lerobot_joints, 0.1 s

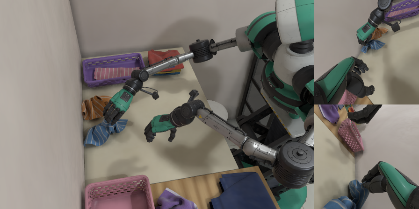R joints 69 26 -54 63 86 -32 -65, 748 -82 866, 60 13 -79, 31 87 38, 0, tips 12 41 124, 21 48 125, 2 49 126, -12 47 121, -28 49 109. L joints 101 43 -92 102 70 -56 34, 574 69 905, 1 0 -100, -86 51 -1, 50, tips 15 -15 124, 21 -79 125, 4 -79 125, -13 -80 122, -28 -82 110. Torso joints 197. Base. Camera 739 776 1772, -15 -70 -69, -98 20 0
{"right_j1.pos": 69.2, "right_j2.pos": 26.2, "right_j3.pos": -54.4, "right_j4.pos": 62.7, "right_j5.pos": 86.1, "right_j6.pos": -31.6, "right_j7.pos": -65.3, "right_grip.pos": 0, "right_thumb_x.pos": 12.0, "right_thumb_y.pos": 41.5, "right_thumb_z.pos": 124.4, "right_index_x.pos": 21.3, "right_index_y.pos": 48.4, "right_index_z.pos": 125.0, "right_middle_x.pos": 2.2, "right_middle_y.pos": 49.0, "right_middle_z.pos": 126.2, "right_ring_x.pos": -12.4, "right_ring_y.pos": 46.9, "right_ring_z.pos": 121.2, "right_little_x.pos": -27.9, "right_little_y.pos": 49.1, "right_little_z.pos": 109.4, "left_j1.pos": 100.7, "left_j2.pos": 43.4, "left_j3.pos": -92.0, "left_j4.pos": 102.0, "left_j5.pos": 69.7, "left_j6.pos": -55.8, "left_j7.pos": 34.4, "left_grip.pos": 52, "left_thumb_x.pos": 15.2, "left_thumb_y.pos": -14.6, "left_thumb_z.pos": 124.2, "left_index_x.pos": 20.7, "left_index_y.pos": -78.8, "left_index_z.pos": 125.2, "left_middle_x.pos": 4.3, "left_middle_y.pos": -79.3, "left_middle_z.pos": 125.1, "left_ring_x.pos": -12.8, "left_ring_y.pos": -80.4, "left_ring_z.pos": 121.8, "left_little_x.pos": -27.6, "left_little_y.pos": -82.1, "left_little_z.pos": 109.6, "t1.pos": 197.4, "forward.pos": 0.0, "left.pos": 0.0, "turn_left.pos": 0.0}

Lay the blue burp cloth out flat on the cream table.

{"right_j1.pos": 71.1, "right_j2.pos": 27.8, "right_j3.pos": -54.0, "right_j4.pos": 65.4, "right_j5.pos": 85.3, "right_j6.pos": -34.6, "right_j7.pos": -61.3, "right_grip.pos": 0, "right_thumb_x.pos": 17.7, "right_thumb_y.pos": 65.5, "right_thumb_z.pos": 114.1, "right_index_x.pos": 20.1, "right_index_y.pos": 36.6, "right_index_z.pos": 120.0, "right_middle_x.pos": 4.4, "right_middle_y.pos": 40.3, "right_middle_z.pos": 121.8, "right_ring_x.pos": -12.4, "right_ring_y.pos": 46.7, "right_ring_z.pos": 121.1, "right_little_x.pos": -27.8, "right_little_y.pos": 49.0, "right_little_z.pos": 109.4, "left_j1.pos": 100.7, "left_j2.pos": 43.4, "left_j3.pos": -92.0, "left_j4.pos": 102.0, "left_j5.pos": 69.7, "left_j6.pos": -55.7, "left_j7.pos": 34.3, "left_grip.pos": 52, "left_thumb_x.pos": 15.3, "left_thumb_y.pos": -14.3, "left_thumb_z.pos": 124.3, "left_index_x.pos": 20.7, "left_index_y.pos": -78.7, "left_index_z.pos": 125.9, "left_middle_x.pos": 4.3, "left_middle_y.pos": -79.2, "left_middle_z.pos": 125.1, "left_ring_x.pos": -12.9, "left_ring_y.pos": -80.9, "left_ring_z.pos": 121.8, "left_little_x.pos": -27.6, "left_little_y.pos": -82.3, "left_little_z.pos": 109.5, "t1.pos": 197.4, "forward.pos": 0.0, "left.pos": 0.0, "turn_left.pos": 0.0}
